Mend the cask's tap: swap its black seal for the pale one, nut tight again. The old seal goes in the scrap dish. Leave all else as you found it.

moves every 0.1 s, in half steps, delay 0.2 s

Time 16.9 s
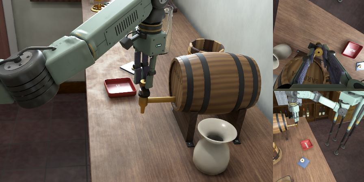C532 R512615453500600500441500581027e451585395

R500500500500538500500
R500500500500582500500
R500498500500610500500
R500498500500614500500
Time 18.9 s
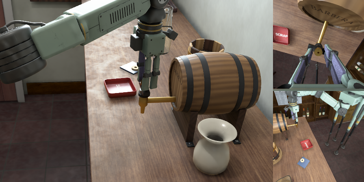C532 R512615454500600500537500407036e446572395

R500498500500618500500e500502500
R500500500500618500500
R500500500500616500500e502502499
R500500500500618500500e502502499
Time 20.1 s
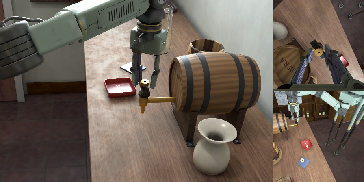C532 R512615453500600500410500544036e445570396

hold
hold
hold
hold
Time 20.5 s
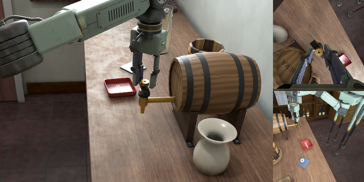C532 R512615453500600500412500547031e445570396

hold
R500500500500498500497
R500500500500462500500
R500500500500418500500
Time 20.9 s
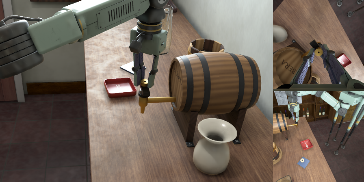C532 R512615453500600500412500547024e445570396

R500500500500392500500
R500500500500384500500e514528496
R500500500500384500500
R500500500500382500500
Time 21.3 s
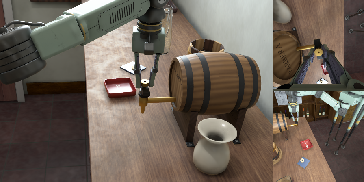C532 R512615454500600500400500491023e446572395

R500500500500382500500
R502500499500382500500
R502500499500384500500
R502500499500384500500
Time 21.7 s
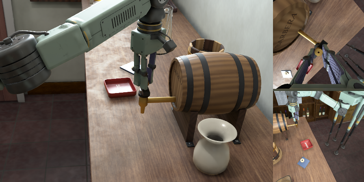C532 R512615454500600500440500420023e448577395

R502500499500384500500
R502500499500384500500
R502500499500382500500
R502500499500382500500
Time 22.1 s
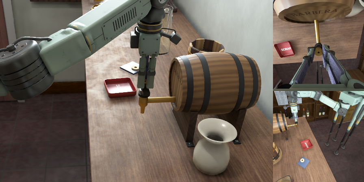C532 R512615454500600500518500402023e449580395

R502500499500380500500
R502500499502382499500e499500498
R502500499502384499500
R502500499500382500500
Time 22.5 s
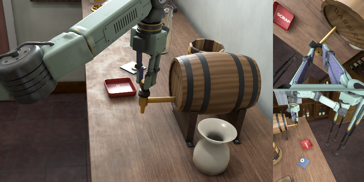C532 R512615454500600500585500447023e450583395

R502500499500384500500
R502500499500382500500e500502500
R502500499500382500500e492486497
R502500499500382500500
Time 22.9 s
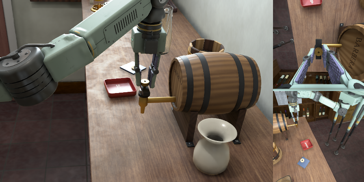C532 R512615454500600500596500527023e450584395

R502500499500382500500
R502500499500382500500
R502500499500384500500e495492498
R502500499502382499500
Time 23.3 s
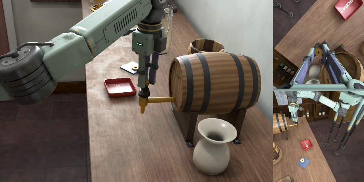C532 R512615453500600500545500590023e450583395

R502500499502384499500
R502500499500386500500
R500500500499420498500
R500500500500464500500
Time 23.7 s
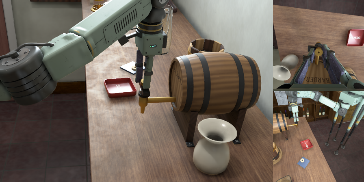C532 R512615453500600500464499593023e450583395

R500500500500492500500
hold
R500500500500500500513
hold
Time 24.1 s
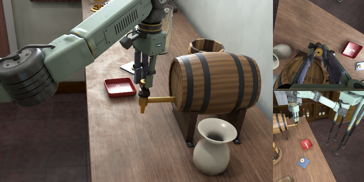C532 R512615453500600500441500581023e451584395

hold
hold
R500500500500504500500
R500500500500538500500
